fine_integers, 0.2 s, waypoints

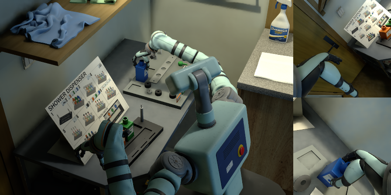R 661 -428 99, 0 0 -100, 99 13 0, 51, tips 13 7 105, 18 70 105, 3 71 105. L 302 382 315, 0 0 -100, -100 0 0, 81, tips 13 10 103, 18 -89 104, 3 -90 105. Base. Camera -395 1083 1329, 44 -65 -61, -84 -55 -2
66066,-42798,9895,-20695,-23600,31,5105,1288,666,10458,1785,6961,10507,304,7100,10515,30187,38236,31543,22211,-22193,-23,8060,1268,1032,10331,1784,-8904,10426,341,-8953,10525,0,0,0

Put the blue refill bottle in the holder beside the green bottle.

66071,-42754,9973,-20860,-23575,-6,4462,1283,872,10458,1786,6676,10506,303,6869,10513,30186,38332,31511,22217,-22197,-13,8060,1267,1031,10331,1784,-8904,10426,341,-8953,10525,0,0,5
